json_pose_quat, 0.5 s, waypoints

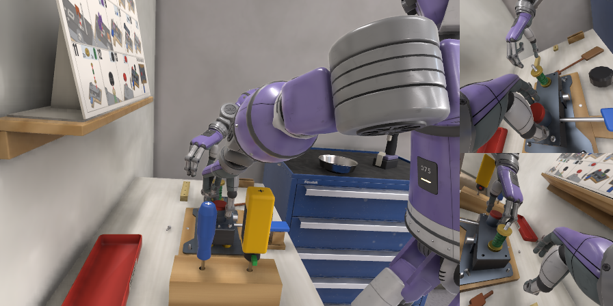R 506 -303 118, 19 22 -96, 64 71 29, 60, tips 15 10 125, 23 84 126, 6 85 126, -10 40 66. L 463 -115 100, 0 0 -100, -41 91 0, 56, tips 15 -11 125, 24 -82 126, 7 -82 125, -10 -40 66. Base. Camera 552 501 403, -16 -95 -26, -99 14 9
{"right": {"position": [0.506, -0.303, 0.118], "rotation": [0.052, 0.354, 0.924, 0.137], "gripper": 0.060, "thumb": [0.015, 0.010, 0.125], "index": [0.023, 0.084, 0.126], "middle": [0.006, 0.085, 0.126], "ring": [-0.010, 0.040, 0.066]}, "left": {"position": [0.463, -0.115, 0.100], "rotation": [0.000, 0.209, -0.978, 0.001], "gripper": 0.056, "thumb": [0.015, -0.011, 0.125], "index": [0.024, -0.082, 0.126], "middle": [0.007, -0.082, 0.125], "ring": [-0.010, -0.040, 0.066]}, "base": [0.000, 0.000, 0.000]}

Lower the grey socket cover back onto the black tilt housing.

{"right": {"index": [0.023, 0.085, 0.126], "ring": [-0.010, 0.040, 0.065]}, "left": {"position": [0.463, -0.115, 0.163], "gripper": 0.057, "thumb": [0.015, -0.010, 0.125], "ring": [-0.010, -0.040, 0.065]}}
